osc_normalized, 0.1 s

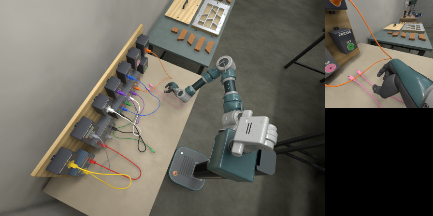R 502 -383 91, 62 10 -78, 15 -99 0, 14, tips 15 26 124, 15 68 125, 6 43 74, -10 40 66, -21 39 59. Base. Camera 378 265 1211, 7 -40 -91, -93 -37 9

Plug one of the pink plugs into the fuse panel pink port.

[0.073, 0.038, -0.079, 0.001, -0.007, -0.067, 0.71, 0.000, 0.000, 0.000, 0.000, 0.000, 0.000, 0.000, 0.000, 0.000, 0.000, 0.000, 0.000, 0.000, 0.000, 0.000, 0.000, 0.000, 0.000]
